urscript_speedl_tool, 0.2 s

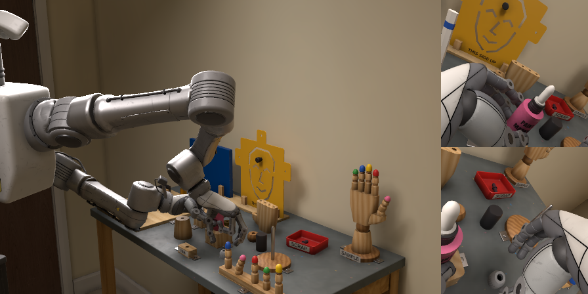R 1 643 1438, 0 100 -1, 98 0 -22, 50, tips 13 18 134, 26 84 135, 7 84 135, -11 44 71. L -22 628 1541, 75 43 -51, -56 0 -83, 24, tips 15 -28 134, 31 -67 135, 7 -69 135, -11 -47 60. Base. Camera 1521, 0 25 97, 100 2 0

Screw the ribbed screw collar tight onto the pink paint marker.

speedl(in_tool([0.000, -0.001, 0.009, 0.00, 0.00, 0.00]), a=5) # right
rq_move(131) # right
set_thumb([0.000, 0.000, 0.000]) # right
set_index([0.000, 0.000, 0.000]) # right
set_middle([0.000, 0.000, 0.000]) # right
set_ring([0.000, 0.000, 0.000]) # right
speedl(in_tool([0.000, 0.000, 0.000, 0.00, 0.00, 0.00]), a=5) # left
rq_move(233) # left
set_thumb([0.000, 0.000, 0.000]) # left
set_index([-0.001, 0.002, -0.006]) # left
set_middle([0.000, 0.000, 0.000]) # left
set_ring([0.000, 0.000, 0.000]) # left
set_base([0.000, 0.000, 0.00])
